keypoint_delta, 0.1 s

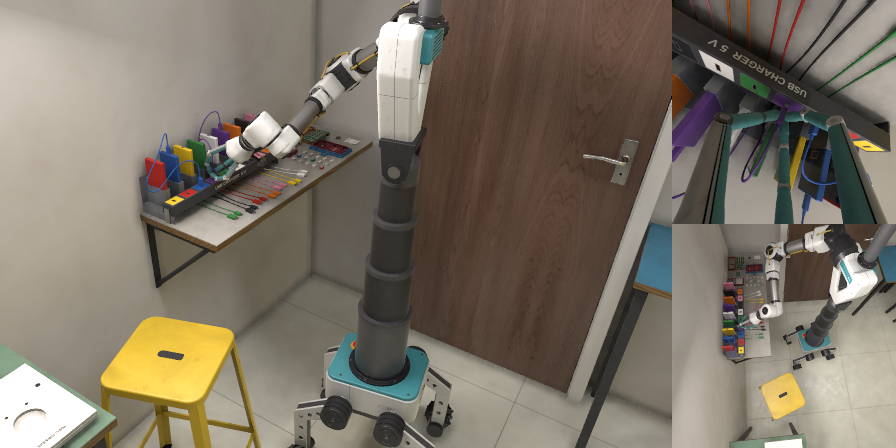R -362 827 1649, -62 69 38, -54 -1 -84, 2, tips 0 -12 198, 4 3 198, -4 3 198. Base. Camera 1737, 2 52 85, 100 -4 0

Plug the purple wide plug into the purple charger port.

R501502499526501544472500457t500540480i474470480m527469479 B500500500
